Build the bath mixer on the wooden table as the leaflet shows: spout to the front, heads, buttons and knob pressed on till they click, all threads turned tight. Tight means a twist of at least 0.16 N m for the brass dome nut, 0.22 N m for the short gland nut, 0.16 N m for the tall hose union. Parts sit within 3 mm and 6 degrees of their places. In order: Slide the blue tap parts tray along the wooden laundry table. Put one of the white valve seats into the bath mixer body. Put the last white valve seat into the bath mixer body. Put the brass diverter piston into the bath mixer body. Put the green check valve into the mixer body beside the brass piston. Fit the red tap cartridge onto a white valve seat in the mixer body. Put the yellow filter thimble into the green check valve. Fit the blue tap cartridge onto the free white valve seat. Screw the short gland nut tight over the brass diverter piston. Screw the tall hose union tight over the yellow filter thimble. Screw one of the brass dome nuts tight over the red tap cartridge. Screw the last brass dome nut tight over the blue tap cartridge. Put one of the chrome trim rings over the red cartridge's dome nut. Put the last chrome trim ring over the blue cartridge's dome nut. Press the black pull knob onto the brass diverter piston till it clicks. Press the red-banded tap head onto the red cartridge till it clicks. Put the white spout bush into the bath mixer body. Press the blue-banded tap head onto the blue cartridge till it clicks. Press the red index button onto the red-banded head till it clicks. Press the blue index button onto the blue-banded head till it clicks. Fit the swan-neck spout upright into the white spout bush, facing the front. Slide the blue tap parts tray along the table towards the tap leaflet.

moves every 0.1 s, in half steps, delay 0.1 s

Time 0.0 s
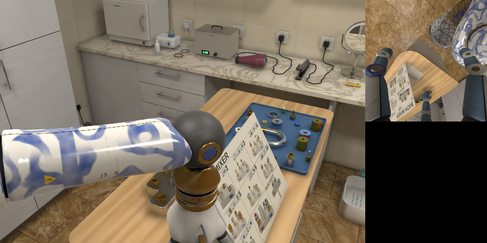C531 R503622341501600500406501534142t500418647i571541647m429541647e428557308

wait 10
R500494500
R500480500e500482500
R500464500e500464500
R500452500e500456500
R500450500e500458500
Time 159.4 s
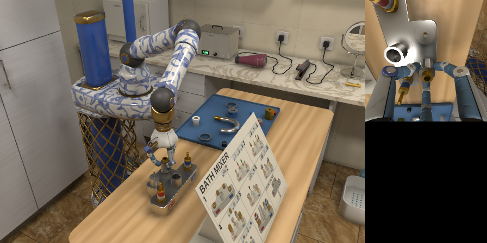C531 R481682484500600500450500587030t500478645i521514646m480512646e503587556

R498500501499406498500t500497500i502500500e483480495
R498500501500394500500i503501499m499502499
R498500501500394500500m499502499
R498500501499394498500m498501500
R498498501499392498500t500499500i501501500m498501500
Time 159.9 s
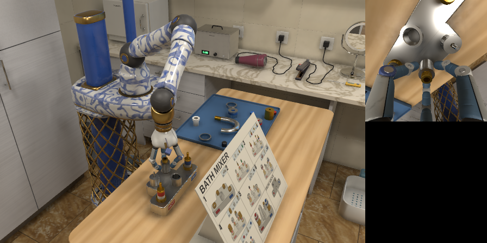C531 R481682484500600500403500523036t500475645i524514645m478514645e498582554

R500498500500392500500t500497501i501500501m497501501e477480493
R500498500500392500500t500496502i502500501
R500500500502392499500m498501501
R497500500502394499500t500498501
R497500500499392498500t500499500i501501500m499500500
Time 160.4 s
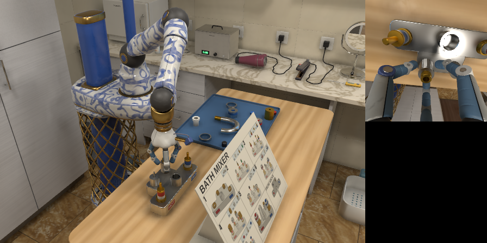C531 R481682484500600500428500431042t500471646i526515646m475515646e491576552

R498498501499392498500t500499500
R500498500500392500500e474486493
R500500497500394500500
R502500499502392499500
R500498500502394499500
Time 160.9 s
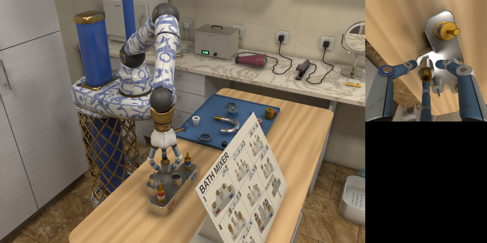C531 R481682484500600500520500402044t500470647i527515646m474515646e483571550

R499498498499394498500
R499500498499394498500
R500500500500392500500e474494490
R502498499500392500500
R503500500502392499500
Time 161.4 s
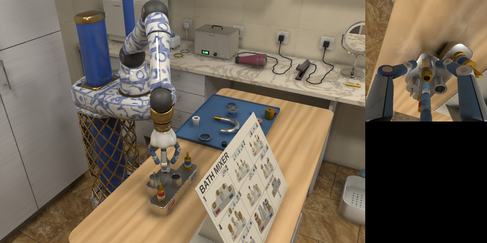C531 R481682484500600500593500463044t500470647i527515646m474515646e474568547

R500500500502394499500
R500500500499394498500
R501498502499392498500
R501498502499394498500
R502500499500394500500e475500492
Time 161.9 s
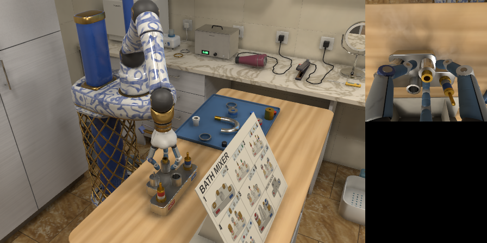C531 R481682484500600500581500559044t500470647i527515646m474515646e465567544

R500500500500394500500
R501500502502400499500
R500498500500436497500
R500500500499478498500
hold
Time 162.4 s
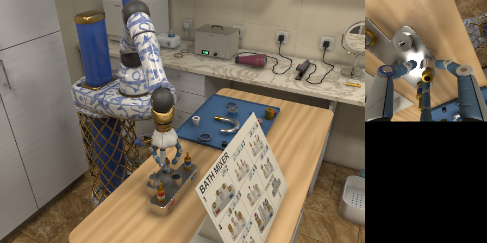C531 R481682484500600500508500600044t500470647i527515646m474515646e458567542

hold
R500500500500502500500t500503500i498499500m502499500
R498500501500504500500t500508500i493496500m507496500
R498500501500508500500t500512500i490494500m510494500
R500498500500510500500t500502500i495497500m504498500
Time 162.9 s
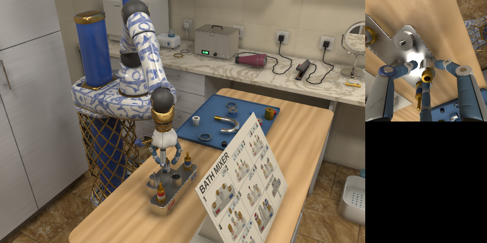C531 R481682484500600500508500600039t500473647i525514646m476514646e458567542

R500498500500512500500t500506497i492495496m508495496
R500500500500522500500t500515492i481489489m518489489
R500500500501556502500t500517492i479489488m519488488
R500498500501590502500m518489490
R499498498500606500500t500517492i479489488m519488489
